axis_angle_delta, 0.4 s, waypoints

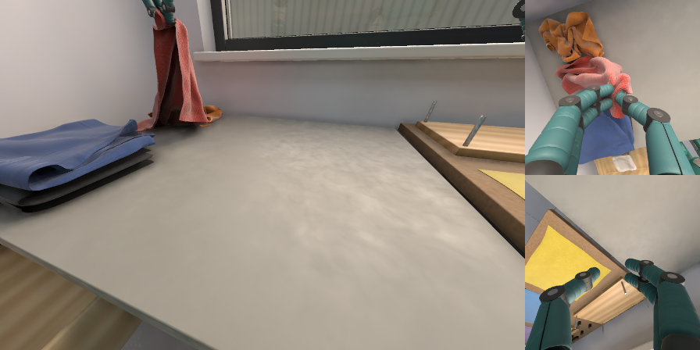R 433 -193 1014, 24 -4 -97, 70 70 14, 35, tips 0 -26 145, 12 26 147, -12 25 147. L 622 349 1075, 21 -1 -98, -37 -93 -7, 0, tips 0 11 146, 12 -7 146, -12 -6 147. Base. Head 14 32. Camera 189 22 979, 83 21 -52, 25 -97 0

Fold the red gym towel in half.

right position: 0.0 0.0 0.0; gripper: 3.4; thumb: 0.0 0.0 0.0; index: 0.0 0.0 0.0; middle: 0.0 0.0 0.0
left position: -1.6 -6.2 2.0; rotation: -0.92 -0.27 0.28 3.6; gripper: 0.0; thumb: 0.0 -3.3 -2.1; index: 0.0 2.5 -1.4; middle: 0.0 2.5 -1.4
base: 0.0 0.0 0.0
head: 0.1 -0.1
